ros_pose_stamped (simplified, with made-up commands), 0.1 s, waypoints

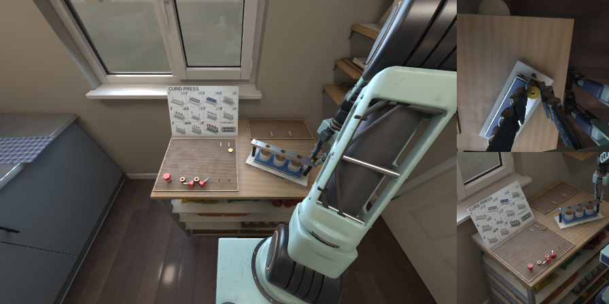R 420 -252 1036, 1 0 -100, -95 -31 -1, 25. Base. Camera -2 135 1561, 65 0 -76, 1 -100 0
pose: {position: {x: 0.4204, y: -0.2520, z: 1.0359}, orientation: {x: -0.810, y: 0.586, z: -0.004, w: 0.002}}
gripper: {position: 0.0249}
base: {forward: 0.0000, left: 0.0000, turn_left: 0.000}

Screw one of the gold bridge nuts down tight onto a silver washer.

pose: {position: {x: 0.4188, y: -0.2503, z: 1.0366}, orientation: {x: -0.722, y: 0.692, z: 0.000, w: -0.001}}
gripper: {position: 0.0150}
base: {forward: 0.0006, left: 0.0000, turn_left: -0.001}
